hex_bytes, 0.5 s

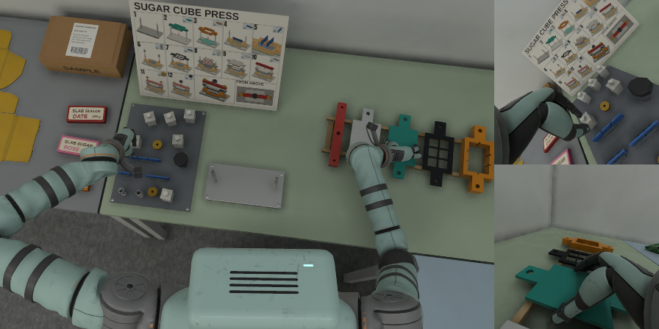R 452 1217 434, 32 77 55, 94 -16 -31, 76, tips 13 -8 104, 18 76 106, 4 84 105. L -305 1114 388, 0 100 0, -12 0 -99, 6, tips 13 -26 104, 13 -53 105, 5 -36 62. Base. Camera 1234, 0 96 29, 100 0 0

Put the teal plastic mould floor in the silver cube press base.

8218007DC8008008003EF800800800800800800800800800800800800800800800EB0800800800800800800800800800800800800
